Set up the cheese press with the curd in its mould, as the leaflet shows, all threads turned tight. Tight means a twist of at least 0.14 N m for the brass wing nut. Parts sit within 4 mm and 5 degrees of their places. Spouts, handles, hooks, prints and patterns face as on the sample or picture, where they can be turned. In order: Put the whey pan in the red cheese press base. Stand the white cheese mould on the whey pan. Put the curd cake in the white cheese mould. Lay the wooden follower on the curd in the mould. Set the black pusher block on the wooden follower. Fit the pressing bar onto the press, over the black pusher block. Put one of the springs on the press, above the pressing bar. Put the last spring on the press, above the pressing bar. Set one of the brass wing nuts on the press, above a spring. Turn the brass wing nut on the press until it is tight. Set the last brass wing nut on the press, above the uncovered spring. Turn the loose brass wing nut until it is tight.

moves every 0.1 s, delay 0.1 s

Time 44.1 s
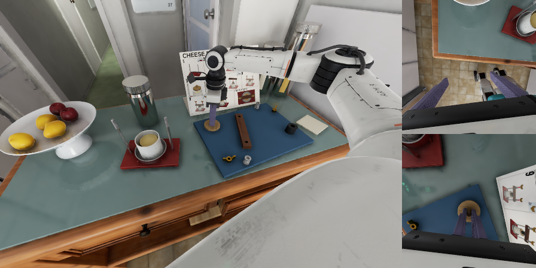C546 R512606369500600500515500599014e577535331 L406560253500600500585500552128e388494180 E469546

R488464492
R480459488e487482502
R473459484e479478503
R468461482
R466464481
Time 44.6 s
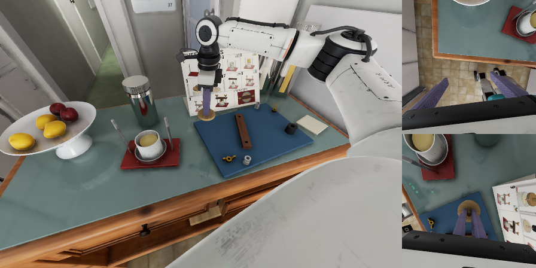C546 R503587363500600500514500599014e571526331 L406560253500600500585500552128e387494180 E469546

R465466481
R463467480
R461469480
R459472479e461482495
R457478478e460483492
